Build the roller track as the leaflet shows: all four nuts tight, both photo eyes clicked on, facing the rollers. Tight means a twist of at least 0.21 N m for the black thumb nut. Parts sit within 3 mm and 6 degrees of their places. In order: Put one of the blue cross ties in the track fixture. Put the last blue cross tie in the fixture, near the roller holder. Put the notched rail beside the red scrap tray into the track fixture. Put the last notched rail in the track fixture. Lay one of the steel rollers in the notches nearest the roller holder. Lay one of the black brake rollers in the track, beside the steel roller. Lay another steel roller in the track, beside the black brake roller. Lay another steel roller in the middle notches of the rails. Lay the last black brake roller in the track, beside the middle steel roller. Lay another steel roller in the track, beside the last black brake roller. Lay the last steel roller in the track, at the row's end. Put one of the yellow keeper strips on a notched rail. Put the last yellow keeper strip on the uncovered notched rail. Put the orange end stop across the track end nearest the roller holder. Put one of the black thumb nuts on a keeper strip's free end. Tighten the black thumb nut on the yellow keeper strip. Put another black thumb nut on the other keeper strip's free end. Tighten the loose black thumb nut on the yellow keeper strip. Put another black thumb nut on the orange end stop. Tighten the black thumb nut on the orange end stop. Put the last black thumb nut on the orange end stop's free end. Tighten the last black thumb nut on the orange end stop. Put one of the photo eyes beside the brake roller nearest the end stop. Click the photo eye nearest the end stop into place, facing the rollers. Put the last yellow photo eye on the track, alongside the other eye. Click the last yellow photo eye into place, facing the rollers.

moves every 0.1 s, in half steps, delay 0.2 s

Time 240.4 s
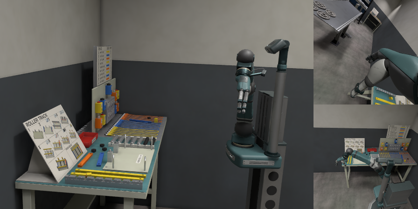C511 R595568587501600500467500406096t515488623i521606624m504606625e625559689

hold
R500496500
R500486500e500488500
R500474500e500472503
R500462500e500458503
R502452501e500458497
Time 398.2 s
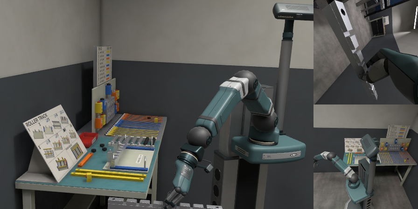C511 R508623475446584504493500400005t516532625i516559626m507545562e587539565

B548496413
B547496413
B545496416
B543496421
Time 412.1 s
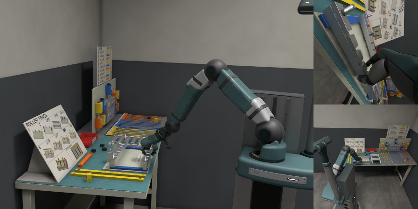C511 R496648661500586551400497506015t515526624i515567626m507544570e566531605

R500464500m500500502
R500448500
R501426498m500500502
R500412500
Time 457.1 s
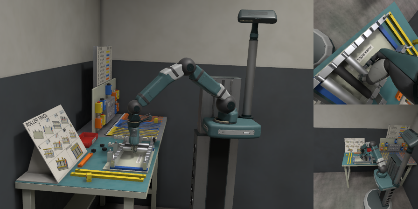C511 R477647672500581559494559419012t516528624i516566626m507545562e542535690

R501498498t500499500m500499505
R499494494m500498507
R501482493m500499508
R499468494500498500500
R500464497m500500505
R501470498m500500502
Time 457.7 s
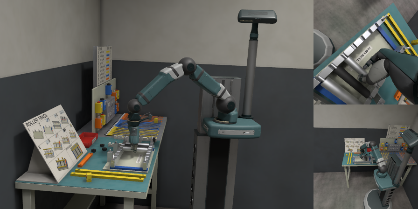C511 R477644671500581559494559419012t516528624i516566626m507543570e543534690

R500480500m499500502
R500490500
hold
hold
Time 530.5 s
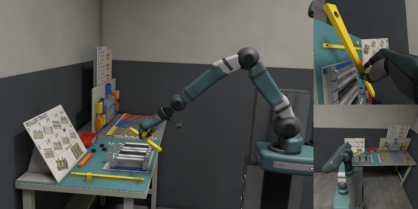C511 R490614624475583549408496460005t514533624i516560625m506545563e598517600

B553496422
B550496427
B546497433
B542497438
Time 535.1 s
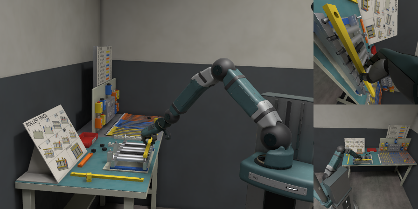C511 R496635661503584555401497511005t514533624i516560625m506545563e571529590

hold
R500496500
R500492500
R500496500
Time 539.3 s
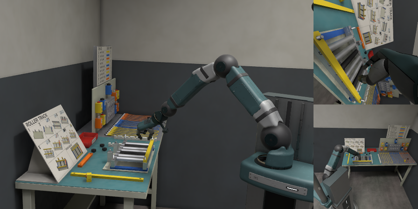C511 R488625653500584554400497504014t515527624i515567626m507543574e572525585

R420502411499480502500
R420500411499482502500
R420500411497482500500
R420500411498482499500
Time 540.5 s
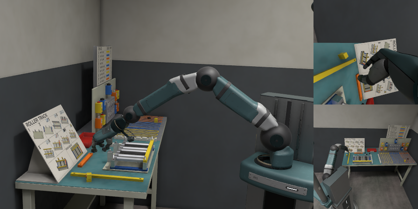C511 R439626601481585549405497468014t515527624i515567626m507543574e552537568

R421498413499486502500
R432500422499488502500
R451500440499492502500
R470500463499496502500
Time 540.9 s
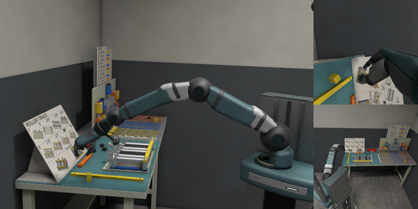C511 R423625584476585546409497458014t515527624i515567626m507543574e544547562

R485500483
R497500495
hold
hold
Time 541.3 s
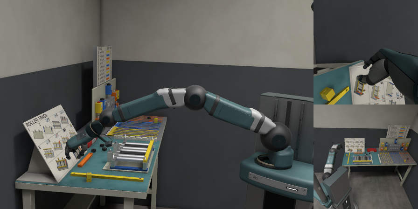C511 R418626577475586545410497456014t515527624i515567626m507543574e540554559

hold
hold
R500500500 B497500504
B493500511
B487500520
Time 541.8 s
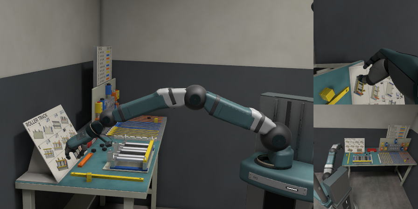C511 R418625577474586545410496456014t515527624i515567626m507543574e540554559

B482500528
R501500498 B477499536
R501498498500498500500 B472499544
R500498497 B467499550
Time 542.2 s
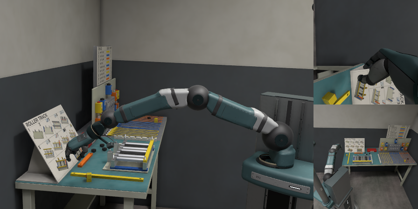C511 R420626571472586544413496452014t515527624i515567626m507543574e543554558

R500498500 B463498556
B459498565
R502500497500500500500 B455497570
B452497574
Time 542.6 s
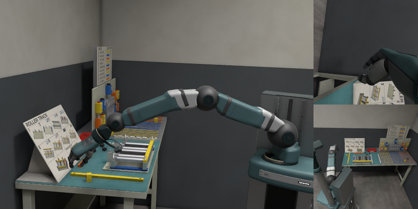C511 R428625552466585539420496440014t515527624i515567626m507543574e551554557

B449496579
R500500500 B447496582
B445496585
B443495586
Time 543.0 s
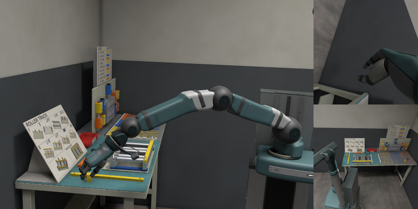C511 R445625527459586531435496424014t515527624i515567626m507543574e564554557

B442495589
B443495588
B444495586
B444495585
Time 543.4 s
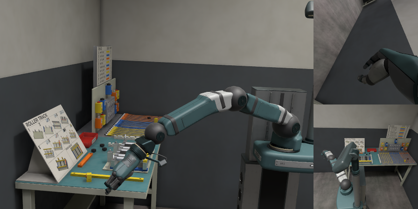C511 R472625502452586520456496410014t515527624i515567626m507543574e579554561

B444495584
B447496581
B449496578
B452496573
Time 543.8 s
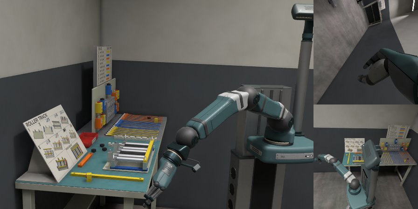C511 R503625485449586508479496402014t515527624i515567626m507543574e593554569

B455496569
B460497562
R500502497 B463497555
R498500499 B468498548
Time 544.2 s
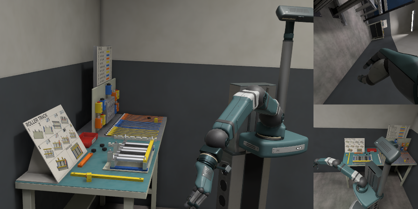C511 R533625477448586497500496400014t515527624i515567626m507543574e603554578

B472498541
R498500499 B477498534
B482499526
R497500500 B488499518
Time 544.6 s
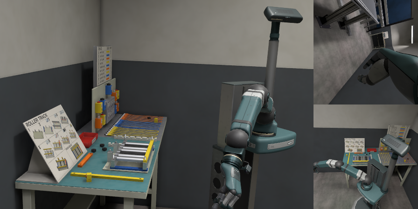C511 R553625475449586489515496401014t515527624i515567626m507543574e608554586

R497500500 B493499511
B496499505
B493499499
B485499495
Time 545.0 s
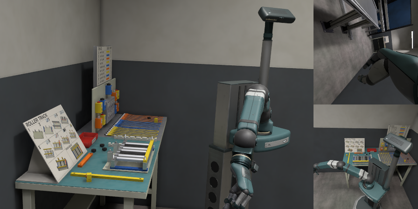C511 R561625476450585486521496402014t515527624i515567626m507543574e609554589

B474499489
B464500481
B456500475
R498498503 B449501471
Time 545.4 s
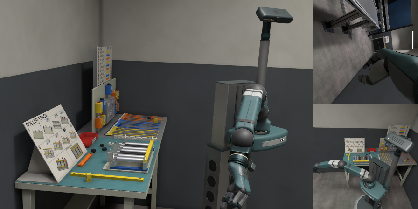C511 R558626480450585487521497402014t515527624i515567626m507543574e606555594

B442502469
B436502466
R499500502 B432503467
B428503465
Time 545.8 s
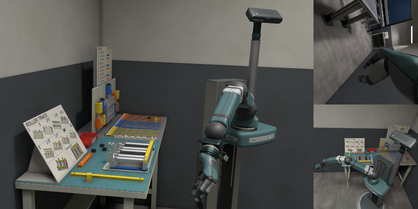C511 R534625502449585490515497401014t515527624i515567626m507543574e589554612

B426504465
B425504467
B425504468
B428503472
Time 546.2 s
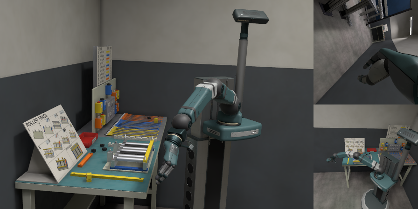C511 R503626534448585494506497400014t515527624i515567626m507543574e567554639

B431503474
B436503475
B441503478
B448502482
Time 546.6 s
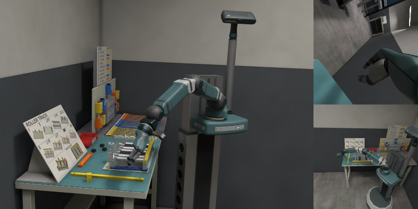C511 R474625569448585498497496400014t515527624i515567626m507543574e547554668

R502500497 B455502486
B463502488
B473501492
B482501497
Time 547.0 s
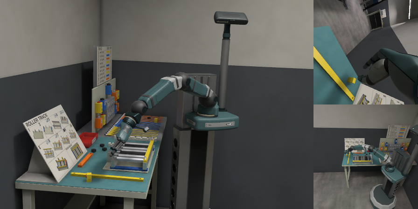C511 R455625597448585502491496400014t515527624i515567626m507543574e535554692

B492501499
hold
hold
R500500500
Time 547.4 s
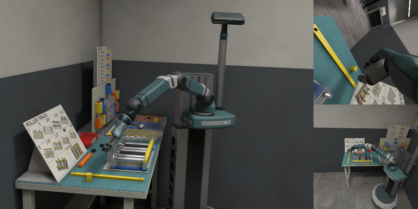C511 R450625607448585502490496401014t515527624i515567626m507543574e531554700

hold
hold
hold
hold
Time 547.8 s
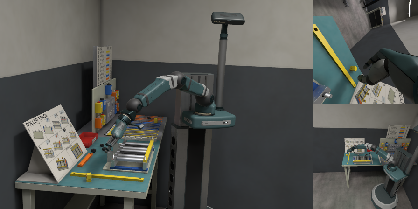C511 R450625607448585502490496401014t515527624i515567626m507543574e531554700

hold
hold
R500506477500500497500t500497500i500502499 B500500500
R503518458499500494500
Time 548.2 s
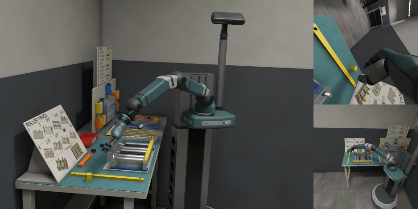C511 R450625607448585503489497401014t515527624i515567626m507543574e531554700

R504552463t500498500i500502500
R503578484
R501574498
R500552500
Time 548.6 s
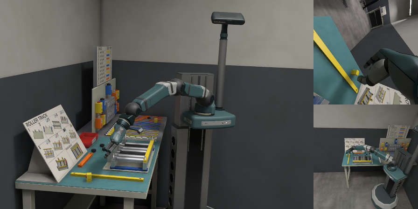C511 R450632601451587503489497401017t515524624i515569625m507543574e530564697

R501524498
R500508500
hold
hold
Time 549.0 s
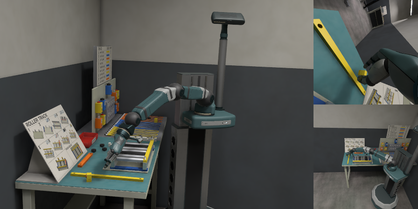C511 R450642601450587502489497401017t515524624i515569625m507543574e529570695

hold
R501530498
R501560498
R501572498
R500558500
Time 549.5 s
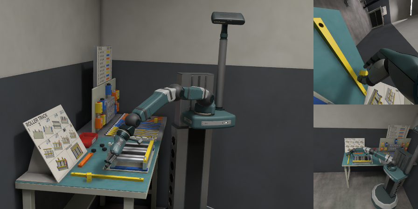C511 R450645601450587502489497401017t515524624i515569625m507543574e529571695

R502536501
R500520500
R500508500
hold
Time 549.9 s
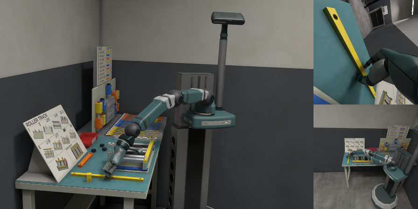C511 R450655601450587502489497401017t515524624i515569625m507543574e528580694

hold
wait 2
Rt501504501i500495500
hold
Rt501505500i500495500
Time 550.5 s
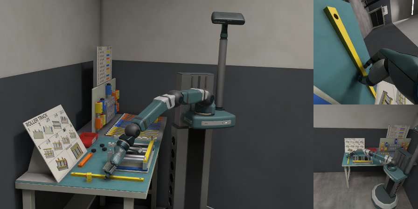C511 R450655601450587502489497401017t515525624i515569625m507543574e528580694

Rt500507500i500495500
Ri500495500
Rt501506500i500499500
Rt502508499
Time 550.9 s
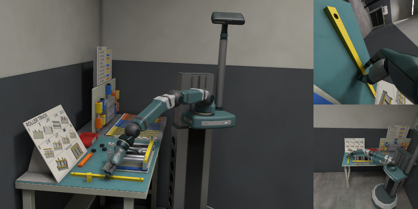C511 R450655601450587502489497401010t514529625i515563626m507543574e528580694

Rt502508499
Rt502508499
Rt503508498i501493498
Rt503513496i502487496m500500497
Rt504517494i503482494
Rm500500497
Rt503518494m500500497
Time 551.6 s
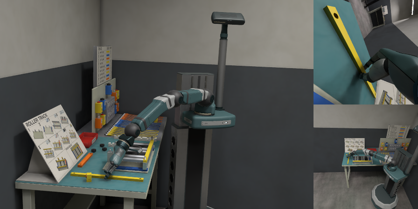C511 R450656601450587502489497401004t513533625i516561625m507543573e528580694

Ri502485495m500500497
Rm500500497
R502504497
Rt504518494m500500497
hold
Rm500500497
hold
R501502498m500501498
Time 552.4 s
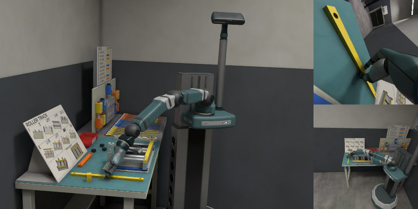C511 R450656601450587502489496401004t513533625i515561625m507544566e528580694

R501496498
R502482497
R502460497t503515495i502487495m500501499
R501432498t502513496i502488496
R502404501t502515495i502486495
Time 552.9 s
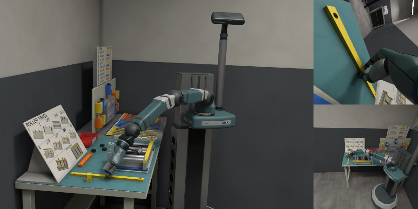C511 R450655601450587502489497401004t514534625i516561625m507545564e528579694

R501394508t502516495i502485495
R499398520500502500500t502517494i503484494
R497420539500504500500
R495442560500506500500
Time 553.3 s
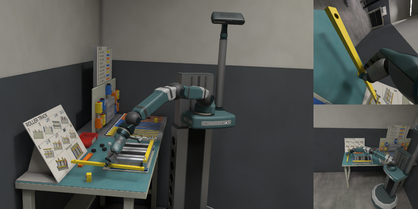C511 R450638601450587502489496401005t514534625i515561625m507546563e529567696

R495462586501508498500
R494478603501512498500
R493488615500514500500
R492494616500514500500
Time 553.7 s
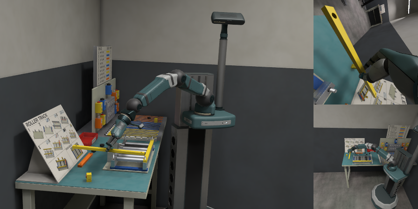C511 R450625612450587504486496401005t514534625i516561625m507546563e531550703

R492494616501514498500
R490494618501514498500
R489494619501516498500
R489494619501516498500
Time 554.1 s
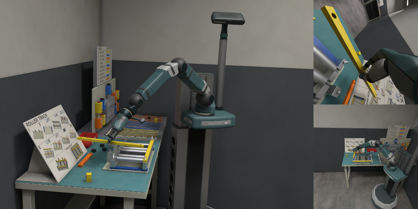C511 R448624635451587508477495403005t514534624i516561625m507546563e533534714

R490492618500516500500
R490492618500516500500
R490494602501516498500
R492496578501512498500
